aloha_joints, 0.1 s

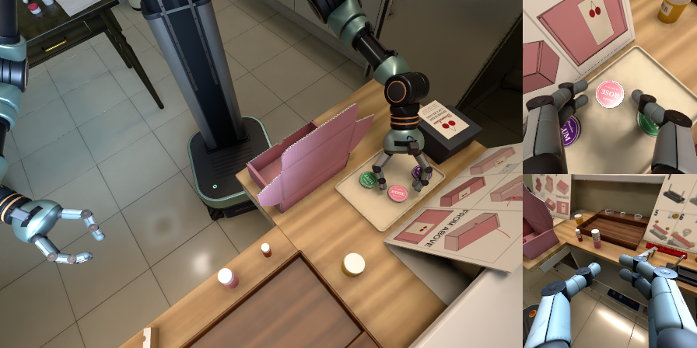R joints 0 39 84 102 -55 12, 552 -317 180, 59 69 -42, 76 -65 2, 26, tips 0 -22 145, 12 21 147, -12 21 147. L joints 10 27 71 47 -47 48, 597 404 49, 62 -16 -77, -37 -92 -10, 62, tips 0 40 145, 12 -39 146, -12 -39 146. Torso joints 726. Base. Camera 830 39 731, -49 5 -87, 29 95 -11
[0.169, 0.468, 1.234, 0.820, -0.819, 0.839, 0.49, 0.000, 0.040, 0.145, 0.012, -0.039, 0.146, -0.012, -0.039, 0.146, 0.002, 0.681, 1.471, 1.775, -0.955, 0.207, 0.21, 0.000, -0.022, 0.145, 0.012, 0.021, 0.147, -0.012, 0.021, 0.147, 0.726, 0.000, 0.000, 0.000]

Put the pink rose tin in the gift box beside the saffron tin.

[0.206, 0.435, 1.146, 0.823, -0.782, 0.781, 0.49, 0.000, 0.040, 0.145, 0.012, -0.039, 0.146, -0.012, -0.040, 0.146, 0.001, 0.681, 1.472, 1.776, -0.954, 0.206, 0.21, 0.000, -0.022, 0.146, 0.012, 0.021, 0.147, -0.012, 0.021, 0.147, 0.726, 0.000, 0.000, 0.000]
